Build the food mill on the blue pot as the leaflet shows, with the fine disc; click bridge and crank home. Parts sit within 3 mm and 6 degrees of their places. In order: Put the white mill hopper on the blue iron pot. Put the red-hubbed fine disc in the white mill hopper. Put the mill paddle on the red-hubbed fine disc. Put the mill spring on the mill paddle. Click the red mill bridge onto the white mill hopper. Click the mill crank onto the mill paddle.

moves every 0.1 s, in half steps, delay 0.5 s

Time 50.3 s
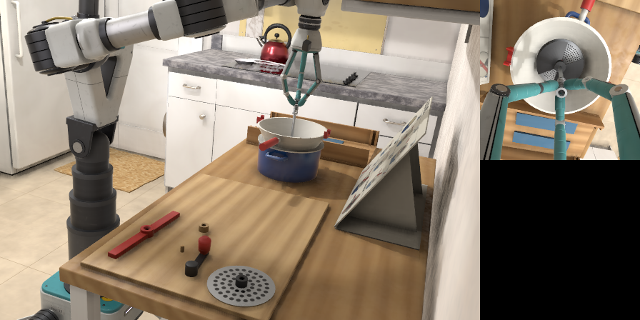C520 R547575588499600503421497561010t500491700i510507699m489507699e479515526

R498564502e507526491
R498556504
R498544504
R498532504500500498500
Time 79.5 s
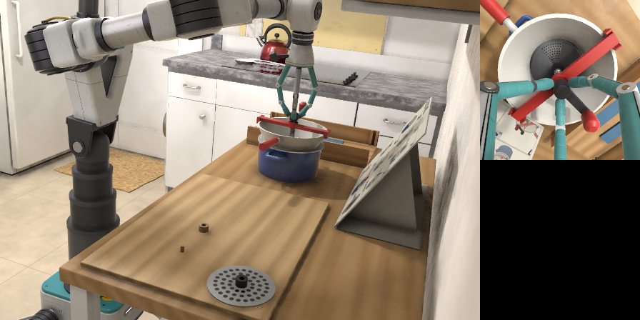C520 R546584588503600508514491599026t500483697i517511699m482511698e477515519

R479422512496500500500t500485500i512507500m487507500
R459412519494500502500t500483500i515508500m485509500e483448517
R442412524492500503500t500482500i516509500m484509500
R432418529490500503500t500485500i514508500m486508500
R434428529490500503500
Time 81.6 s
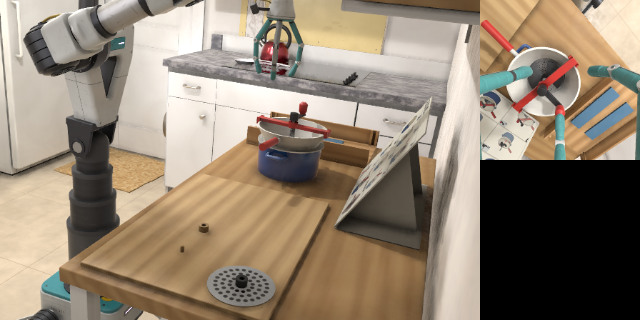C520 R529557594500600500515500599090t500449699i544526700m456525699e471499525

done
